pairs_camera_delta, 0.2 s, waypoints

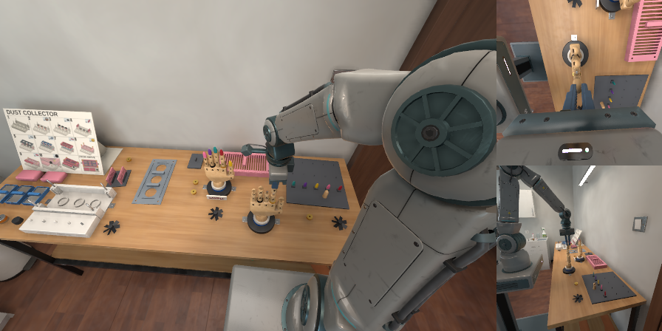R 85 56 648, 3 63 78, 4 -78 63, 9. Base. Camera 784, 0 -66 -75

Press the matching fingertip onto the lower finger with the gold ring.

position x=+0 y=+7 z=+8 grip=-8 | base forward=+0 left=+0 turn_left=+0.0
